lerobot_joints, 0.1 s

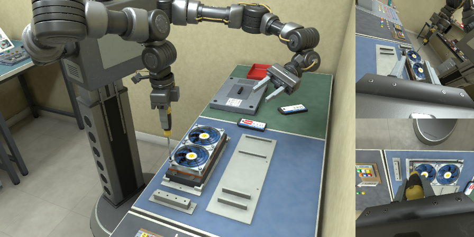R joints 115 16 -110 118 -68 16 158, 446 -112 225, 0 0 -100, -54 84 0, 33. L joints 83 36 -91 58 -60 70 -139, 595 191 236, -24 -93 -27, -95 16 28, 46. Torso joints 756. Base. Camera 1023 -608 717, -61 58 -54, 72 69 -7
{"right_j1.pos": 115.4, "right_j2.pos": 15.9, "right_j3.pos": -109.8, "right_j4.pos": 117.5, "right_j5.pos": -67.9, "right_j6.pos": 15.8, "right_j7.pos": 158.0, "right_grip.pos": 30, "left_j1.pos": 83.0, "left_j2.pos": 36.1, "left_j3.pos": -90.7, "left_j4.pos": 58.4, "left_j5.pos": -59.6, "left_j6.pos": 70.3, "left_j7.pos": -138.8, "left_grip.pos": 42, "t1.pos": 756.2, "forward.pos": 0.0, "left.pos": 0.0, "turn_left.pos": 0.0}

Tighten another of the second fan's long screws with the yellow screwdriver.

{"right_j1.pos": 117.0, "right_j2.pos": 15.7, "right_j3.pos": -111.1, "right_j4.pos": 117.9, "right_j5.pos": -66.3, "right_j6.pos": 16.6, "right_j7.pos": 140.7, "right_grip.pos": 0, "left_j1.pos": 83.0, "left_j2.pos": 36.3, "left_j3.pos": -90.5, "left_j4.pos": 58.6, "left_j5.pos": -59.7, "left_j6.pos": 70.1, "left_j7.pos": -138.6, "left_grip.pos": 42, "t1.pos": 755.1, "forward.pos": 0.2, "left.pos": 0.0, "turn_left.pos": 0.0}
